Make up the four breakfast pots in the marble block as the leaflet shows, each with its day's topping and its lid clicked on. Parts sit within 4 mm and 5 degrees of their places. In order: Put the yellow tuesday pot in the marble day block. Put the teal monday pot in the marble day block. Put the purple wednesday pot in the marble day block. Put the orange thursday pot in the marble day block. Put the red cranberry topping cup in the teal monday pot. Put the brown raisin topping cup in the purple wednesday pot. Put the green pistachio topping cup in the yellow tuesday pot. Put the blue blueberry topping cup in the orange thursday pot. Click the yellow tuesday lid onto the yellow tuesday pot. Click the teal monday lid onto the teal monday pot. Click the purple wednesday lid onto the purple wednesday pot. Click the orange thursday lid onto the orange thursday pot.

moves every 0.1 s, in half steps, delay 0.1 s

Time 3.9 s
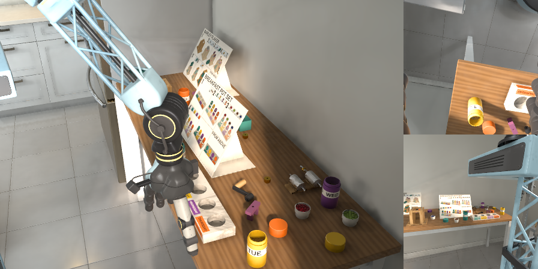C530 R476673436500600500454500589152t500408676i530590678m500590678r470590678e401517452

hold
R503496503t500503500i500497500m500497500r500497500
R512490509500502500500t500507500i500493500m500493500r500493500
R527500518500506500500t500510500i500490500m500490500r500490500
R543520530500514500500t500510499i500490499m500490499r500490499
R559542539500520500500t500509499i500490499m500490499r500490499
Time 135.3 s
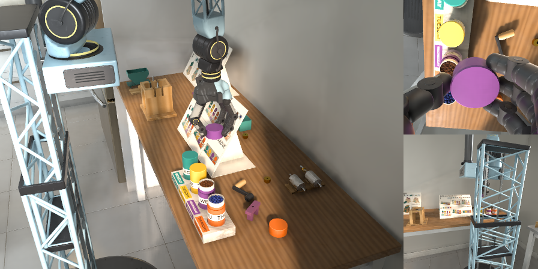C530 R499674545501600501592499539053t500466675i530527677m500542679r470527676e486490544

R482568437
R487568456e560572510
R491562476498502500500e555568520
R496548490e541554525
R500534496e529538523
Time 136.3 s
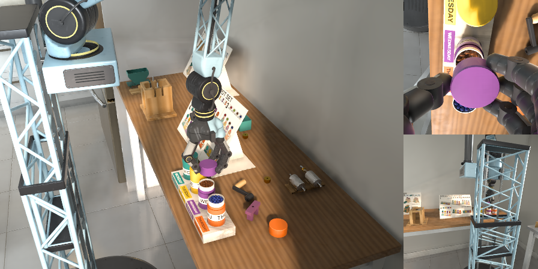C530 R494696530501600500592499538053t500466675i530527677m500542679r470527676e504513543

R492508498502500498500
R486516498504500496500
R490524498504500498500
R496530500
R500536500
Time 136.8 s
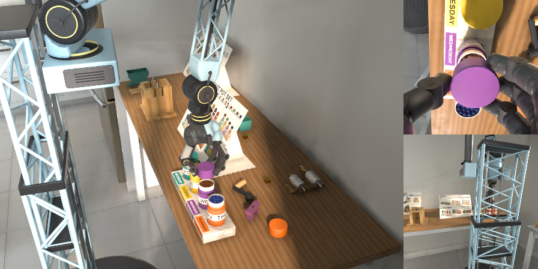C530 R493700530502600502592497538053t500466675i530527677m500542679r470527676e506517543

R500536500e525542517
R500528500
R500520500
R500514500
R500510500
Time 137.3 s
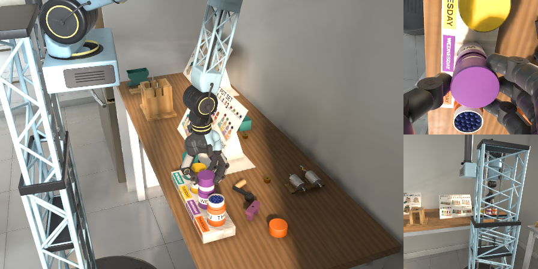C530 R493708530502600502592497538053t500466675i530527677m500542679r470527676e512527545

R500506502
hold
R500500500
hold
hold
R500504500
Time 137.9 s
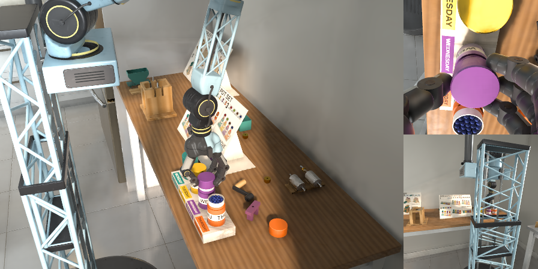C530 R493709530502600502592497538053t500466675i530527677m500542679r470527676e513528546

R500508500
R500510500
R500510500
R500510500
R498510500
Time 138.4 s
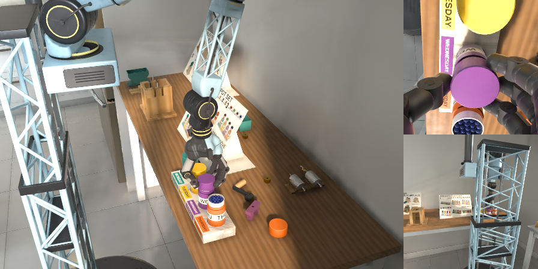C530 R493711530502600502592497538053t500466675i530527677m500542679r470527676e514530546

R498510500
R500510500
R500510500
R500510500
R500510500
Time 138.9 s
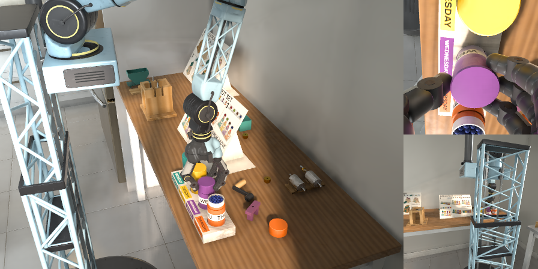C530 R492714530502600502592497538053t500466675i530527677m500542679r470527676e515533547

R500514500
R500518500
R502522500t500523492i500494498m500479496r500495499
R500500500
hold
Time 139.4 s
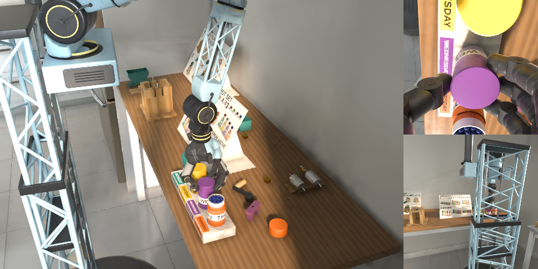C530 R492715530503600502592497538052t500467675i530527676m500542678r470527676e515534547

Rt500524492i500493498m500477495r500493498
hold
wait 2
R500500500500500500500
hold
hold
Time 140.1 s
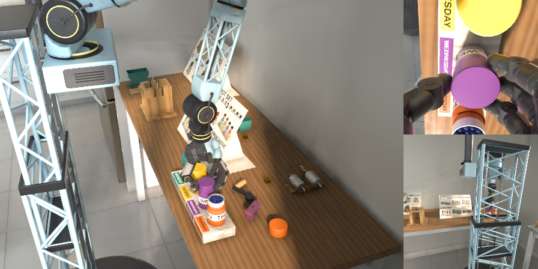C530 R492714530503600502592497538052t500467675i530527676m500543679r470527676e515534547

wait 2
Rt500513496i500496499m500487498r500496499
R502502500500502500500t500501500i500499500m500499500r500499500
Rt500499500i500501500m500501500r500501500
R500502500
Rt500500499i500502500m500501500r500502500
Rt500499500i500502500r500502500
Rt500496500i500506500m500504500r500505500
Rt500490501i500516501m500508500r500515501
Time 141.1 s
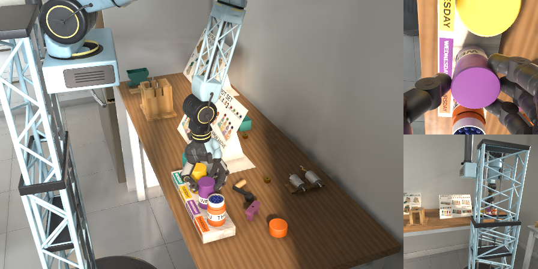C530 R493715530503600502593497537059t500464675i530530676m500546679r470530676e515534547

Rt500485501i500522501m500510499r500521501
Rt500489501i500516501m500507499r500515501
Ri500506501m500502500r500506501
Rm500499500
R502488500m500498500
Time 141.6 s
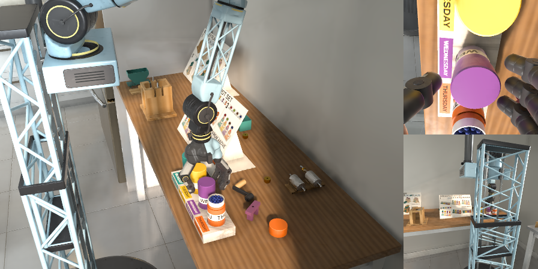C530 R493715530503600502593497537080t500451676i530549678m500554678r470548678e515534547

R502468500t500499500m500498500
R514454496m500497500
R534450489m500497500
R561458480500500502500m500497500
R585468473m500497500
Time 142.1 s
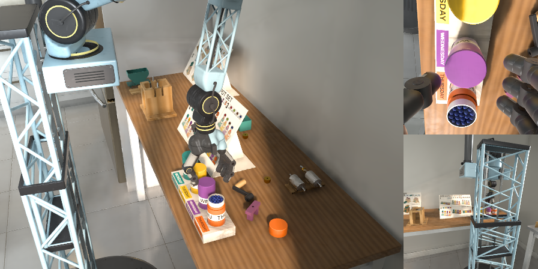C530 R498705528503600502593497537077t500450676i530548678m500551678r470548678e510524543

R601482467500500502500
R605498464
R601520463500500500500m500499500
R595540461500500500500
R589552459500500500500
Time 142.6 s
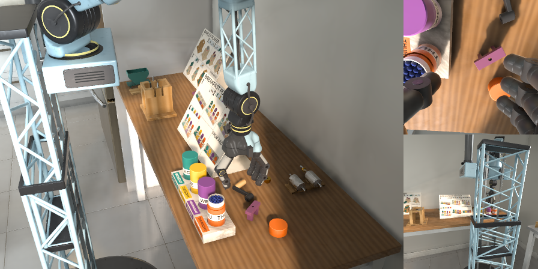C530 R524705519501600501593499538075t500450676i530548678m500549678r470548678e503520517

R583560457500500500500
R577564457
R569564460498500498500
R557560464
R543556473
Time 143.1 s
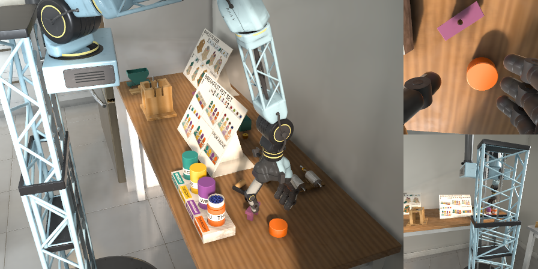C530 R545721508499600501593500538075t500450676i530548678m500549678r470548678e505542499

R529548483
R516538489498500500500
R506524498
hold
hold
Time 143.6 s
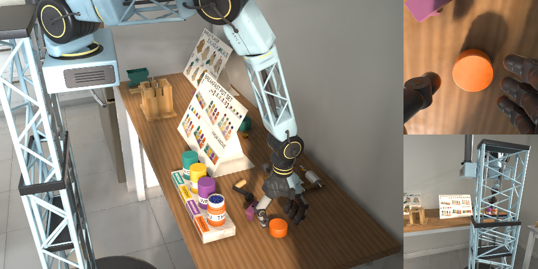C530 R551731504499600500593501538075t500450676i530548678m500549678r470548678e508555496

hold
R500500500
R500504500
R500508500
R498510502500500498500
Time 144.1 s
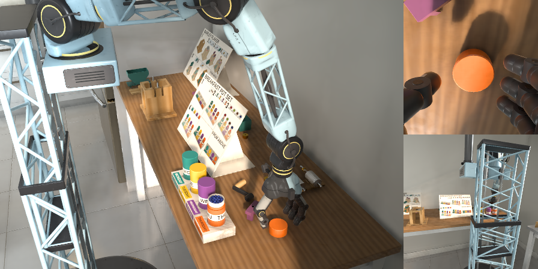C530 R550732504499600500593501538075t500450676i530548678m500549678r470548678e508555497

R500510502
R498510502
R498512502
R500512500
R500512500
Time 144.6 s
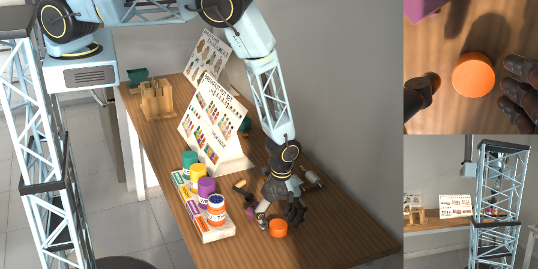C530 R550735505500600500593500538075t500450676i530548678m500549678r470548678e509557498

R500510500
R500510500
R500510500t500504500i500496500m500496500r500496500
R500512500t500507500i500493500m500493500r500493500
R500512500t500510500i500490500m500490500r500490500
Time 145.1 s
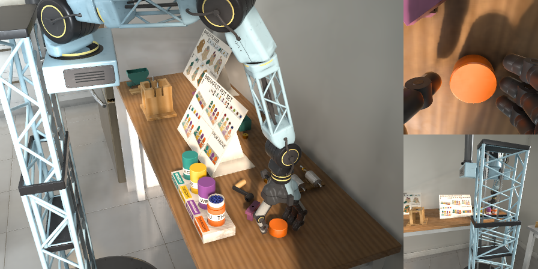C530 R550738505500600500593500538072t500452676i530546678m500547678r470546678e510560498

R498510500t500512500i500489500m500489500r500489500
Rt500512500i500489500m500488500r500489500
Rt500506499i500497499m500497499r500498499
Rt500514496i500495498m500492498r500496498
Rt500524492i500492497m500486496r500492497
